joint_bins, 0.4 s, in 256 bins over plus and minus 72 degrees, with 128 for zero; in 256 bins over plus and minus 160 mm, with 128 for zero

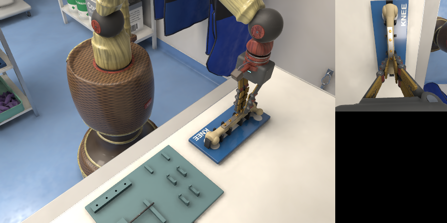R joints 12 17 22 77 0 64 -85, 649 -132 79, 0 0 -100, -96 30 0, 13. Torso joints 46. Base. Camera 757 -825 730, -34 61 -72, 88 48 0

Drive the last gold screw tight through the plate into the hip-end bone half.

128 127 128 129 129 127 89 26 128 128 128 128
